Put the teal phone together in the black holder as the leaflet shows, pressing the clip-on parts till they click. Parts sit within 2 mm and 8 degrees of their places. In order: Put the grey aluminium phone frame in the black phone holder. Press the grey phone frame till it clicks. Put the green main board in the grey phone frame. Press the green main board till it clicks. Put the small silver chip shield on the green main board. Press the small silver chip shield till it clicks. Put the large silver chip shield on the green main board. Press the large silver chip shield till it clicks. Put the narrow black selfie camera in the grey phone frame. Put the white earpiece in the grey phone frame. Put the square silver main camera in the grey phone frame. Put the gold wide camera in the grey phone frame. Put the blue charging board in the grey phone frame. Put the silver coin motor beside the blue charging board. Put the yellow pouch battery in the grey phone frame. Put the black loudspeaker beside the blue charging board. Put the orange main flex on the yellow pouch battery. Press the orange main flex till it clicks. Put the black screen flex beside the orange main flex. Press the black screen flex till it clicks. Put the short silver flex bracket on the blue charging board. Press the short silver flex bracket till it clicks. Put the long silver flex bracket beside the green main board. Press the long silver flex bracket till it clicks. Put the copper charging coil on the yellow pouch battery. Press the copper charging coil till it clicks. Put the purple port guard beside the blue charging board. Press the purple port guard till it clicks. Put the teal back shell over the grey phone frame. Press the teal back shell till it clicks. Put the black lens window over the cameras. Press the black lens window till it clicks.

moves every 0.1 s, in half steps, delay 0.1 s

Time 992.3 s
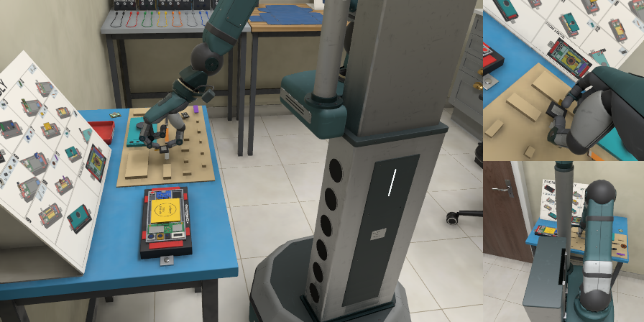C532 R457622465502599487402500481007t518530607i518562608m506543567e532500503

B434500492
B437500491
B442501491
B449501491
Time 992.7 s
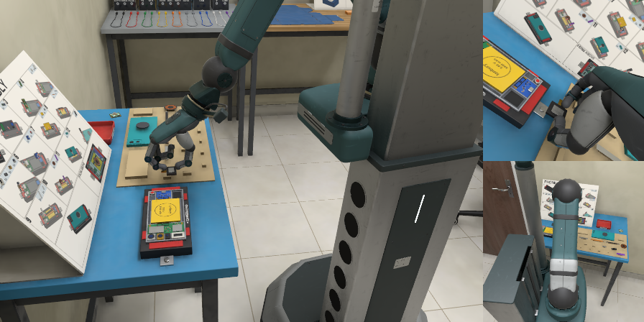C532 R465622442502599487401500484007t518530607i518562608m506543567e541500478

B458500495
B469500497
B481500497
hold
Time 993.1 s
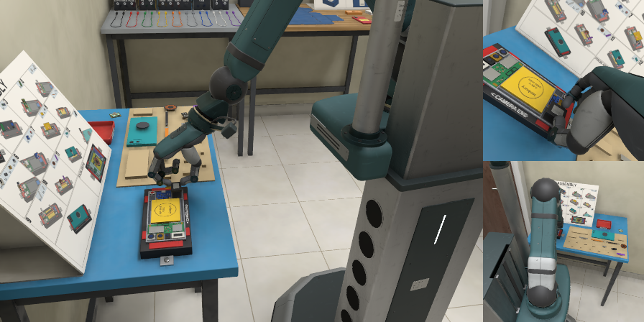C532 R469622429502599487401500485007t518530607i518562608m506543567e546500462

hold
hold
hold
R499510504500502500500
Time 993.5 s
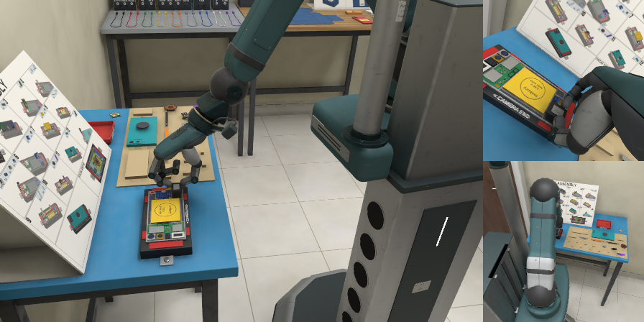C532 R469622429502599487401500486007t518530607i518562608m506543567e547500460

R497520510498504499500
R497520510
R501512504
hold
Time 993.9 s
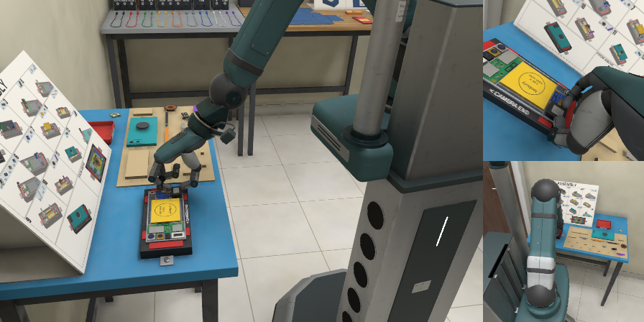C532 R469625430502599486401500487007t518530607i518562608m506543567e545501460

R500502500
hold
hold
R500502500
R500506500
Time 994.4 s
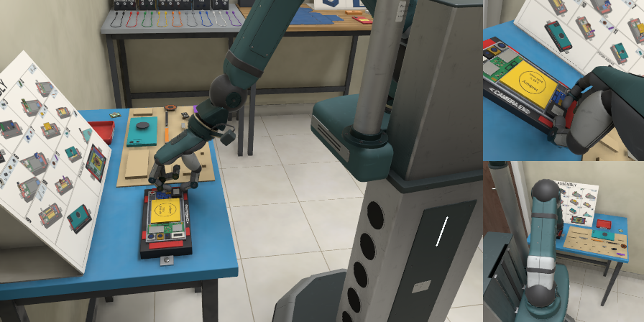C532 R469626430502599486401500487007t518530607i518562608m506543567e544502460

hold
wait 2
Rt500501499i500498499
Rt500499500i500499500
Rt500498500i500502500
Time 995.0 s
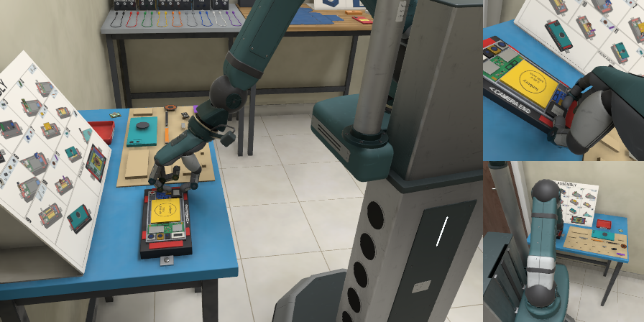C532 R469626430501599486401500487008t518530607i518562608m506543567e544502460

Rt500495501i500505500
Rt500496500
Rt500498500
hold
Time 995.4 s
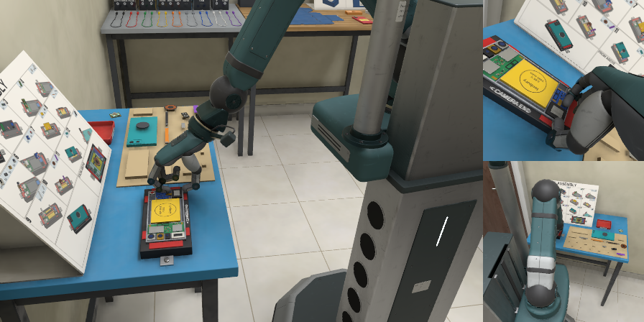C532 R469626430502599486401500487013t518526607i518565608m506543567e544502460

Ri499502501
hold
Ri499503501
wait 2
R500494500504496501500t500506499i500497500m500500507
R498488499508490502500i500496500
R493482496511484505500
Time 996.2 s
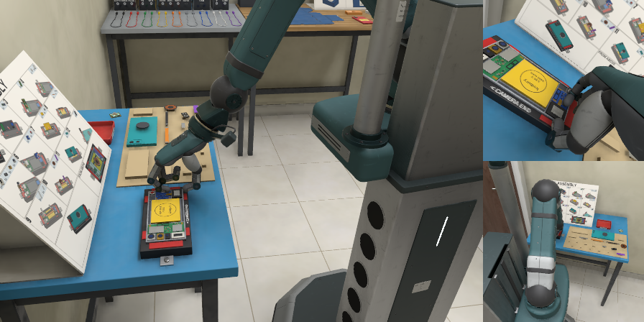C532 R469626430501599487401499486013t518527607i518566608m506543569e544502460

R485480493514480509500t500500499i500498499m500500501
R481484492514480509500t500501500i500499500m500500501
R481490492511484505500t500499500i501498499m500501500
R489496495508490502500t500501500i500499500m500500501
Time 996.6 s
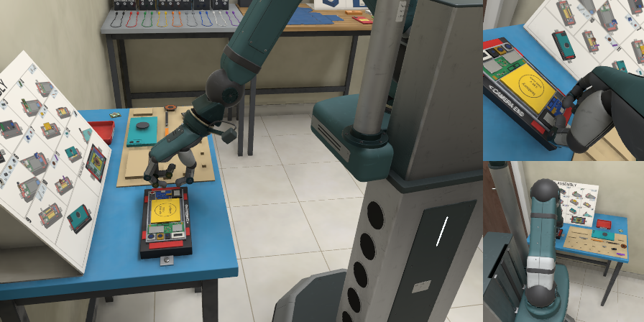C532 R466622429498600496404497473007t518531606i518562608m506543574e545501460

Ri500498499m500500499
Rt500501500i500501500m500500501
hold
Ri500501501m500500501
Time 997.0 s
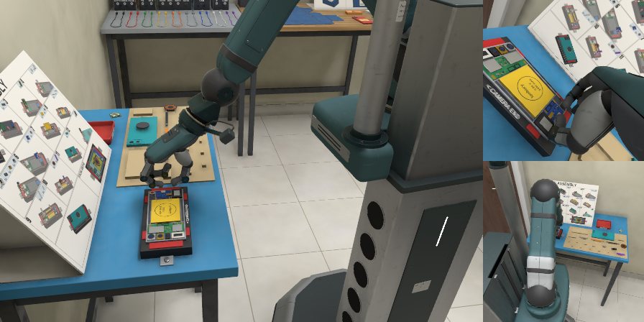C532 R465622429497600499405497468005t518532606i518562607m506543574e545502460

B507500496
B521500488
B536499478
R498500508 B547499471
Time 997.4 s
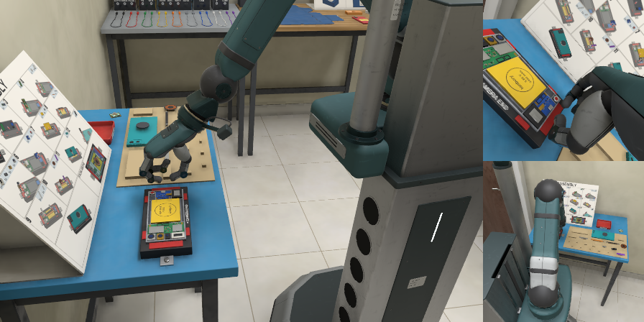C532 R462622437497600499405497470006t518532606i518562608m506543575e544502464

B555498467
B560498464
B561498463
B558498466
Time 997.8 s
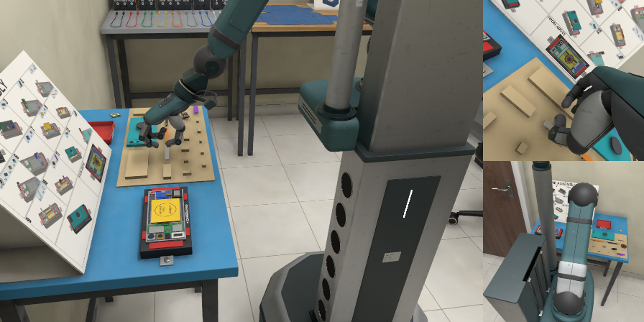C532 R454622475497600499402497480006t518532606i518562608m506543575e538502491

B550499470
B539499477
B526499485
R501500496 B511500494
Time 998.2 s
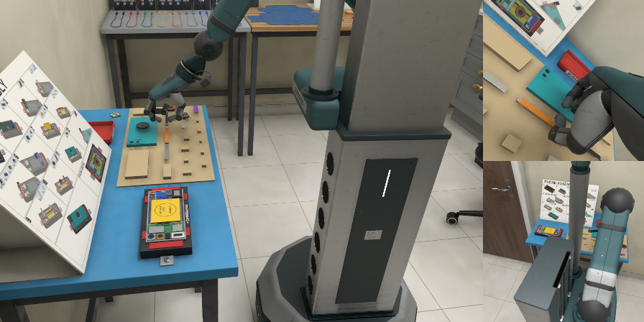C532 R451622506497600499401497489006t518532606i518562608m506543575e536502517

R501500496
hold
hold
hold
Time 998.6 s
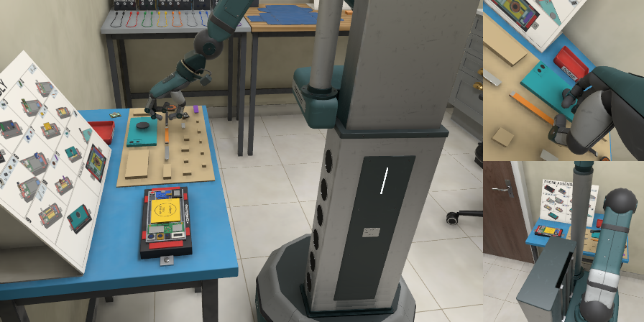C532 R451622507497600500401497489006t518532606i518562608m506543575e536502521

hold
hold
R502510486500496500500
R505520470500494500500
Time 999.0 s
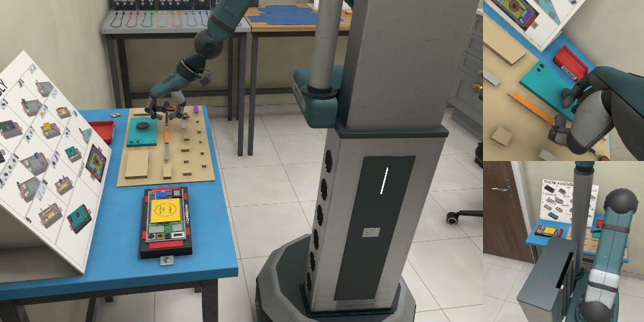C532 R451622507497600500401497489006t518532606i518562608m506543575e536502521

R505530464499494502500
R504534466499494502500
R503528478
R503518490500498500500
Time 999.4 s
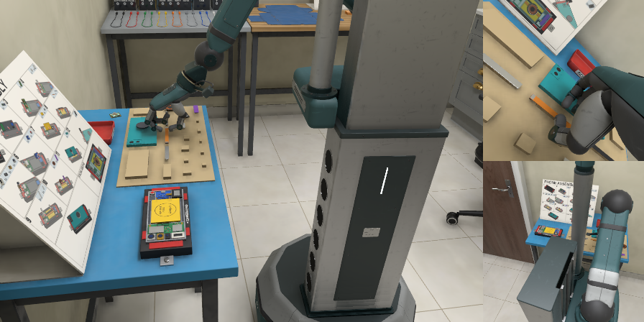C532 R452629500496600499401496484006t518532606i518562608m506543575e533505518

R501508498
hold
hold
Rt500505501i500495500
hold
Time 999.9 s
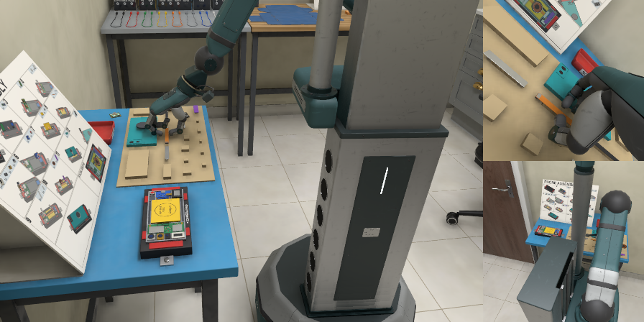C532 R452630500496600499401496484006t518532606i518562608m506543575e531506517

Rt500504500i501495500
Ri501495500
Rt500496500i501495500
Ri500495500
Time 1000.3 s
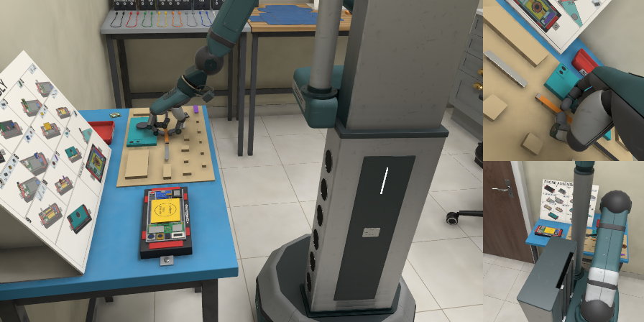C532 R452630500496600499401496484000t518536607i519556608m506543575e531506517

Rt500500499i500499499m500500499
Rt500503498i500499498m500500497
Rt500504499i500499498
Ri500498499m500500497
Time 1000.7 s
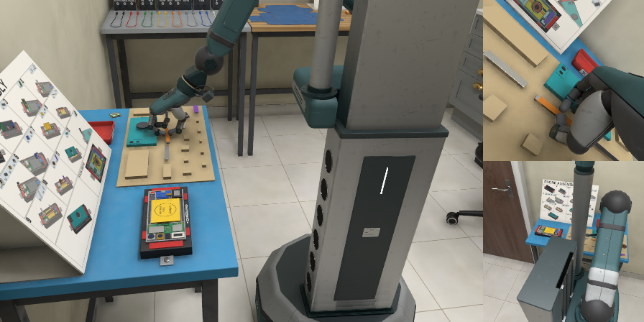C532 R452630500496600499401496484000t518535606i519553608m507543573e531506517

Rm500500497
Rm500500497
hold
hold
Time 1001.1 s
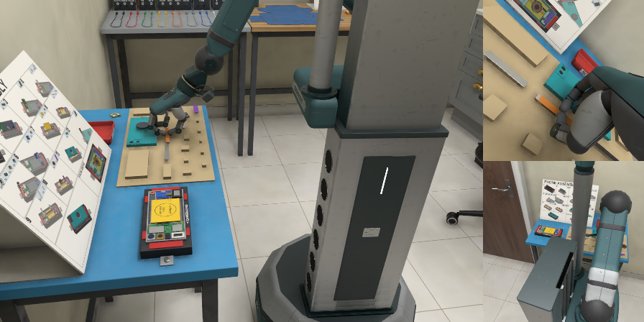C532 R452630500496600499401496484000t518535606i519553608m507543569e531506517

R500498500
R500496500
R500494500
R502490501
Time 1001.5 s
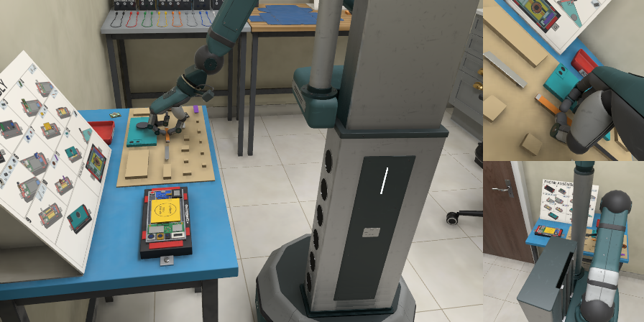C532 R452630500496600499401496484000t518535606i519553608m507543569e531506517

R503474503501500498500
R505460510502502494500
R514464528500506494500
R523476541500508494500t500502500i500499500
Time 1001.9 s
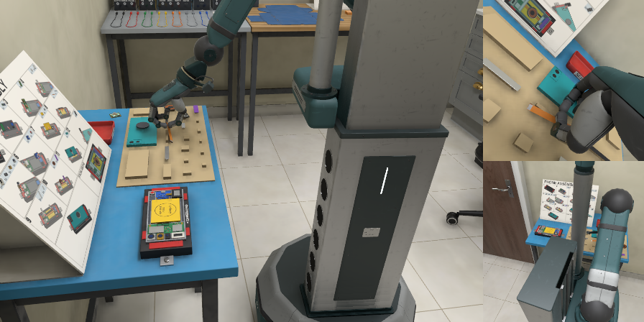C532 R453624501498600500401498485000t518537606i519552607m507543569e534503518

R518488531
Ri500499500
R501500503500500500500t500501499i500498499
R499500502
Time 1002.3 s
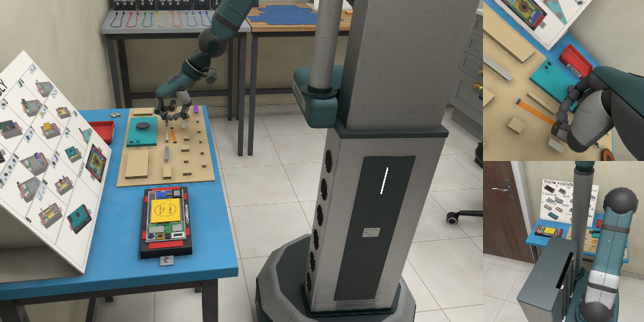C532 R456622506500600500401500488000t518538606i519552607m507543569e538500520

hold
Rt500501500
hold
R502498501497506497500t500497504i499503504
R502494501492512493500t501484513i497518514m500500502
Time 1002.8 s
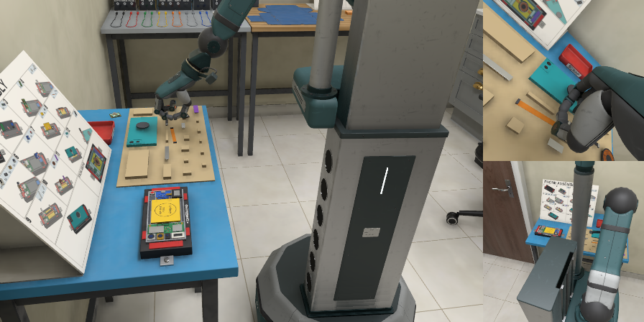C532 R456622506500600500401500488000t518538606i519551607m507543569e538500520

R502492501487522488500t498469517i495535517
R504490499483530482500t499471513i497531512m500500502
R504486499480538477500t498481506i499522504m500500504
R504484501481542475500t498491502
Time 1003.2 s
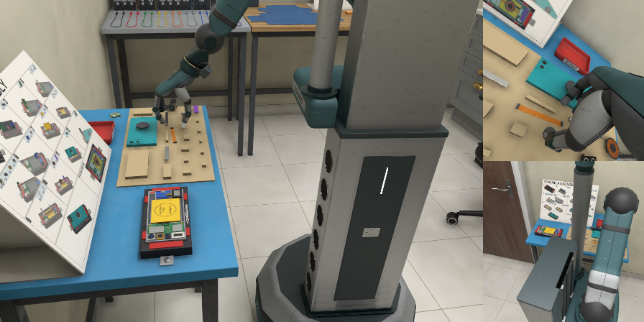C532 R457620506508599490400508503036t517511623i515582625m507543570e539499521

R502484501481544475500
R502486501482544476500t499498500
R501486503484546476500
R499486502487546475500
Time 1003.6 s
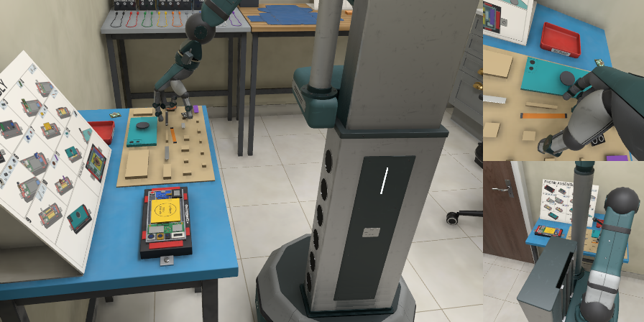C532 R458617505519594472409528531050t515502625i515591625m507543574e539499521

R497486503487548475500
R497488503489548476500
R497488503493548477500
R496488505493548477500
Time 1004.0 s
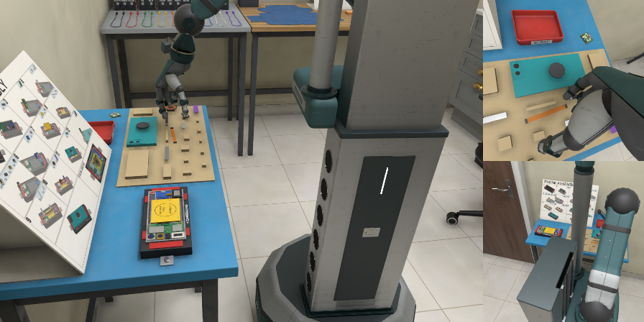C532 R457614505522587455431547556050t515502625i515591625m507543574e537501522

R494490505494548477500
R494492505496548478500
R494494505500542481500
R496494505501532484500
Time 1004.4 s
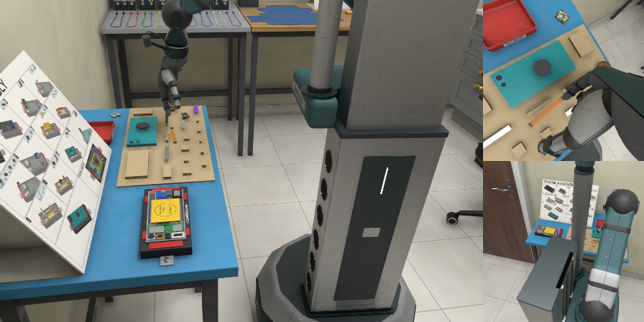C532 R456611505518581444464558573050t515502625i515591625m507543574e534503522

R497496503501520490500
hold
hold
hold
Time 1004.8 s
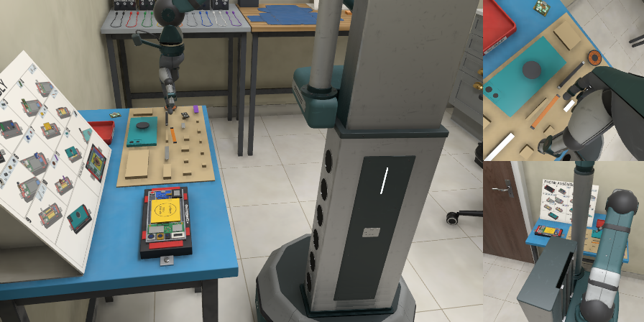C532 R455611506515580442481560578050t515502625i515591625m507543574e532505522

hold
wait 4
R502516501
R503532499
R503542499
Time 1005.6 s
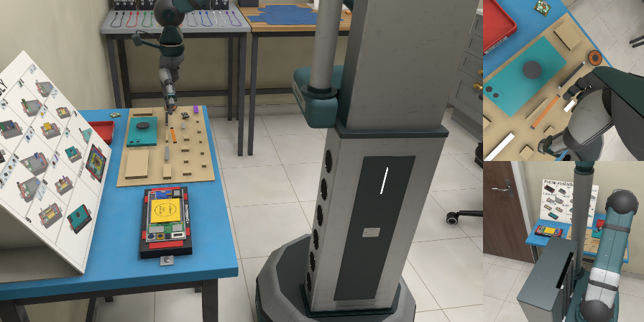C532 R456612506515580442481560577050t515502625i515591625m507543574e532505522

R502542501
R502530501
R500516500
R501506496
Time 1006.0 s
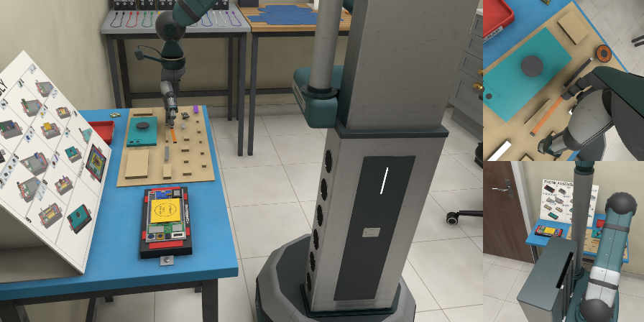C532 R456620506515580442481560577050t515502625i515591625m507543574e529508521

R502502494500498500500
R503500490
R504500487500498500500
R507500485500496500500
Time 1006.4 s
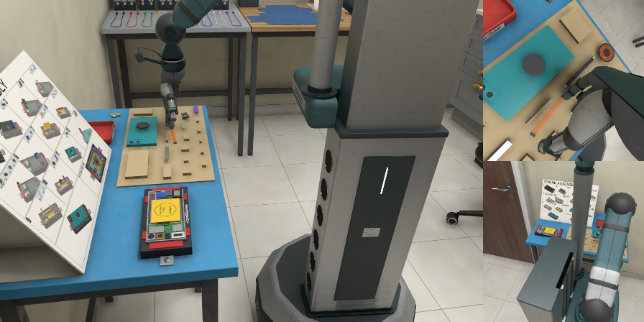C532 R456620505515580442480560577050t515502625i515591625m507543574e528509521

R507500485
R505500485500496500500
R505500483
R505500485500498500500i501500500
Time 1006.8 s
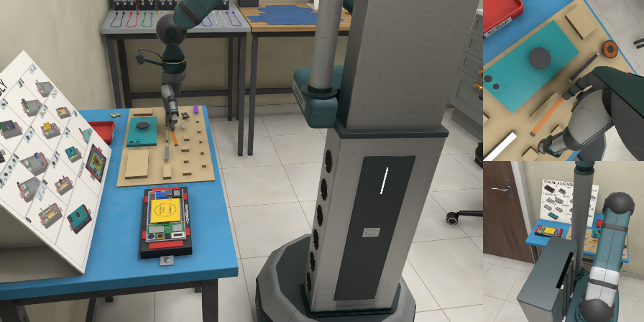C532 R457620502517580442478560577050t515502625i515591625m507543574e529508519

R504500487500498500500
R504500489500496500500
R503500490
hold
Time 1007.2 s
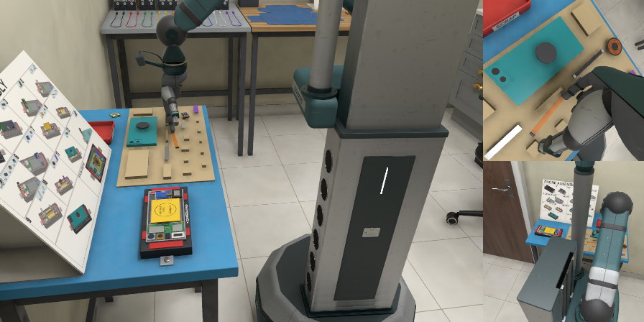C532 R458620499518580443476560576050t515502625i516591625m507543574e529508518

hold
R499496502
R499490504
R499478504i499500500
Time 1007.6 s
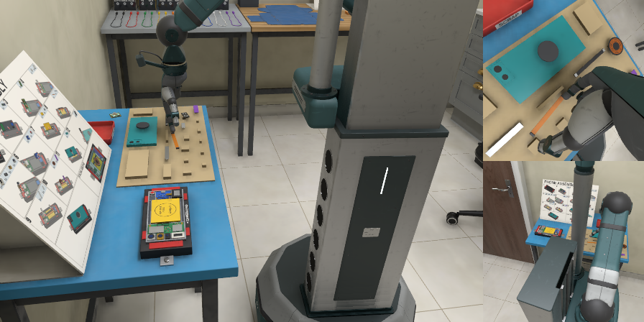C532 R458620498518580443476560576050t515502625i516591625m507543574e529508518

R499470502
R500478500
R502492501500502500500
hold
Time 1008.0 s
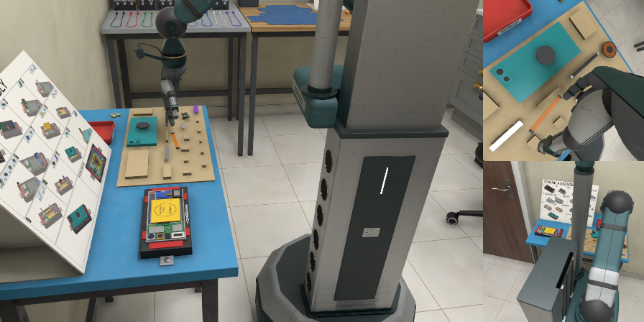C532 R458616499518580443476560576050t515502625i515591625m507543574e531506518

hold
R499500502499490504500t500502499i500496496
R501502503499480510500t501507494i501488483
R505502506500472515500t501511486i501488483
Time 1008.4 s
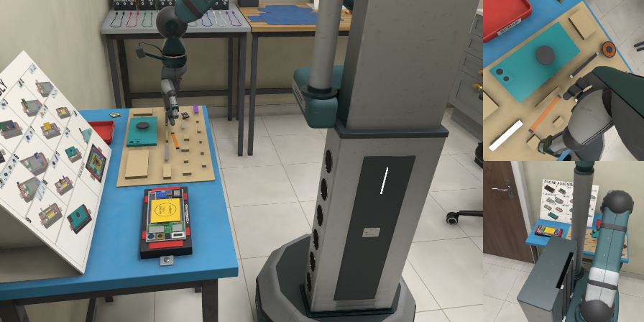C532 R458616499518580443474560576049t515503624i515590625m507543574e531506518

R506502506500464519500t501510484i501491488
R506502506501458523500t500509488i501490497
R506502508503454524500t501511494i501490499
R508502509507452525500t501510498i502488500
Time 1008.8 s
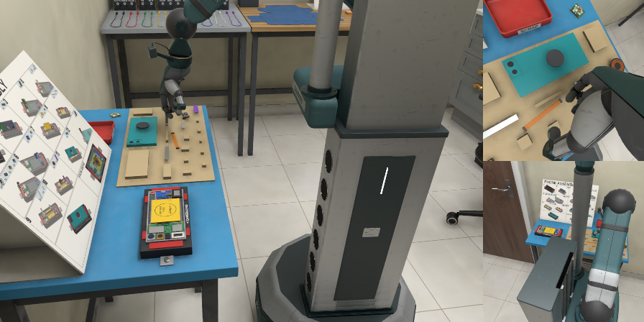C532 R459616500521583448448555566028t516516609i516574608m507543574e535503519

R508502507509452526500t502510499i501495500
R506502506511454526500t501507500i501495500
R506502506513456527500t500505500i500498500
R508502507515456526500t499496499i500498499
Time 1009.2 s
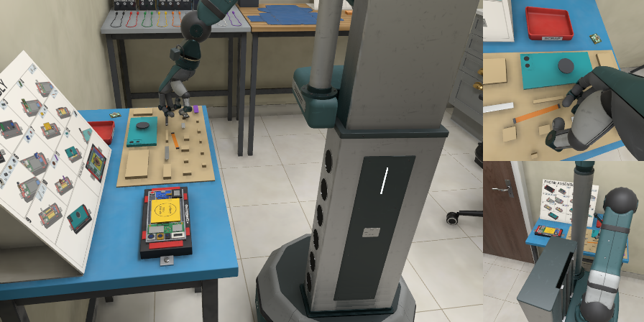C532 R460617502521590461419539545011t518528607i518564608m507543574e539499520

R509502505517456526500t499496499i500497499m500500498
R507502504517456526500t500502500i500499500m499500500
R507502504519458525500t501503500
R509502505521460525500t501504500i500501500
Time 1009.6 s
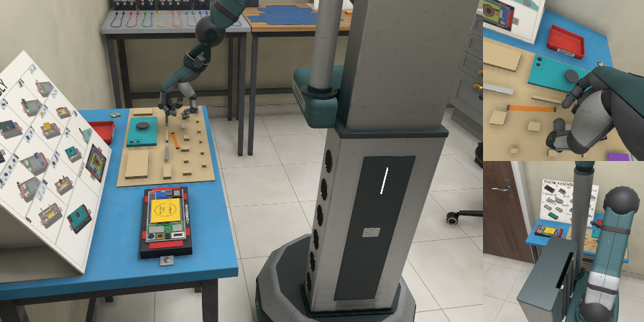C532 R462618504513597479403518519010t517527606i518561607m506543573e542497521

R509502505521462525500t500500499i500499499
R507502504518468522500t500501500i500501500
R506502502516476517500
hold
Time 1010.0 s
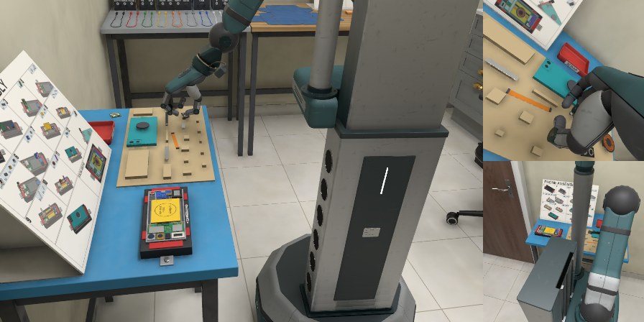C532 R463618506499600496400499493007t518530606i518562607m506543574e544496521

R502500501503496503500
hold
hold
B499500500
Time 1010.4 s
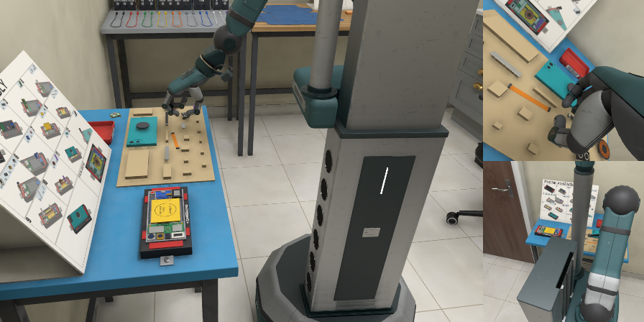C532 R463619506495600500401495486007t518531606i518563608m506543574e544496521

B491500498
B478500495
B469500494
B473500495
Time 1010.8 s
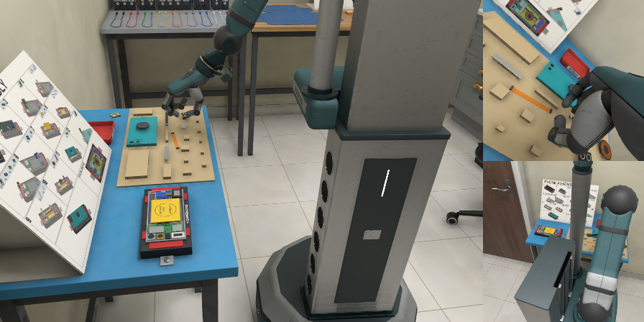C532 R463619504495600499401495488007t518531606i518563608m506543574e544496517

R499500502 B486500498
hold
hold
hold
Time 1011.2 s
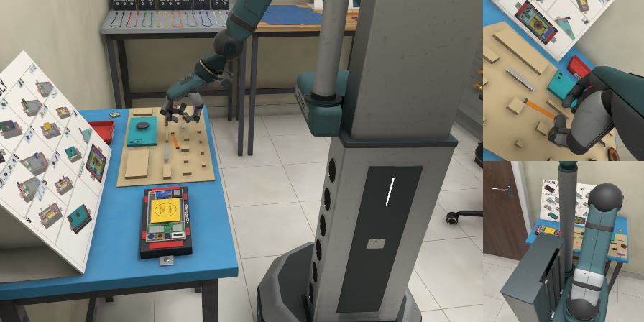C532 R464619497495600500401495488007t518531606i518563608m506543574e545496510

hold
hold
hold
hold
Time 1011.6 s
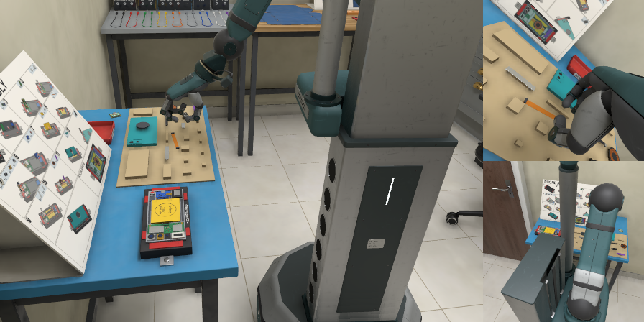C532 R464619497495600500401495488007t518531606i518563608m506543574e545496510

R493518489500498500500
R486538479500496500500
R481552473500494500500
R482552476500494500500
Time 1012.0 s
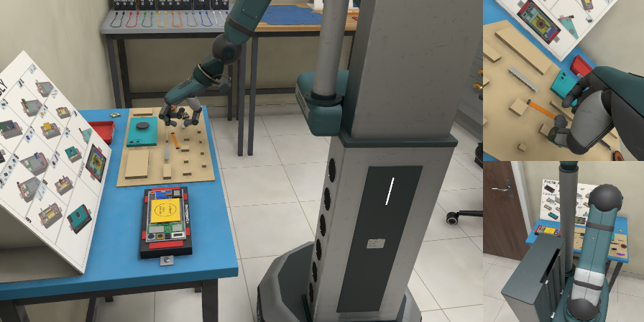C532 R462622495495600500401495487007t518531606i518563608m506543574e541498509

R490540484
R498526493
hold
hold
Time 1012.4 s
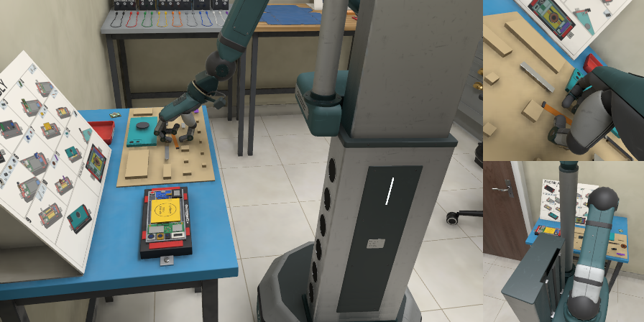C532 R459631492496600500401496484007t518531606i518563608m506543574e534504507

R500500500
Rt500505500i500495500
hold
Ri500495500
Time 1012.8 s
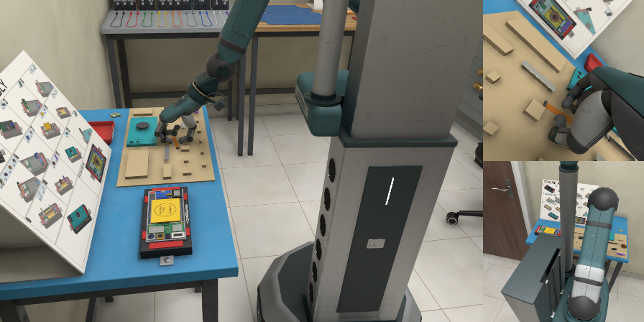C532 R459631492495600500401496484004t518533606i518561608m506543574e534504507

Ri501495500
Rt500501500i501495500
Rt500496500i501495500
Rt500497500i500497500
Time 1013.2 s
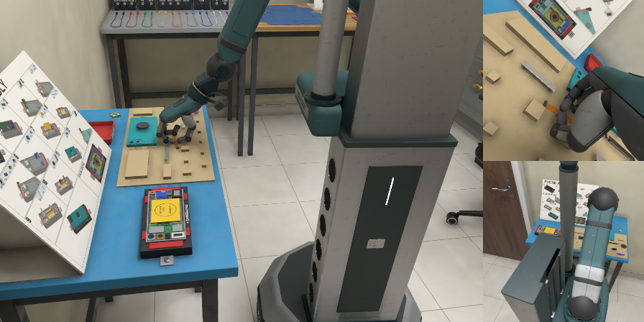C532 R460631492495600500401495484000t518536606i519555608m506543574e534504507

Rt500501499i500498499m500500499
Rt500504500i500498499m500500501
Rt500504500i500498500
Rt500504500
